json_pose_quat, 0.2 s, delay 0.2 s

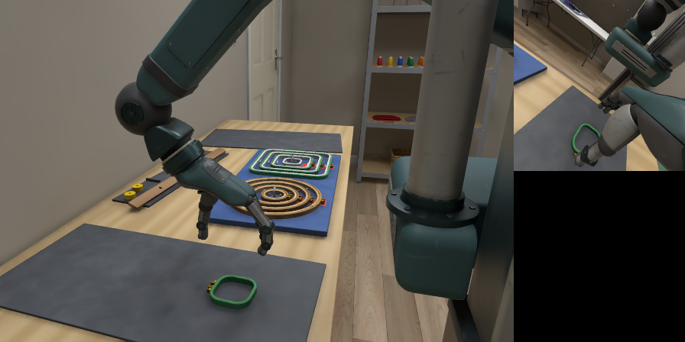R 40 430 96, 11 -1 -99, -5 -100 0, 88, tips 15 -5 124, 21 98 126, 4 98 125. Base. Camera -467 249 400, 91 25 -34, 27 -96 0
{"arm": {"position": [0.040, 0.430, 0.096], "rotation": [0.001, 0.998, -0.027, 0.057], "gripper": 0.088, "thumb": [0.015, -0.005, 0.124], "index": [0.021, 0.098, 0.126], "middle": [0.004, 0.098, 0.125]}, "base": [0.000, 0.000, 0.000]}

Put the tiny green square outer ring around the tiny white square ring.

{"arm": {"position": [0.041, 0.430, 0.095], "index": [0.021, 0.099, 0.126]}, "base": [-0.011, 0.000, 0.000]}
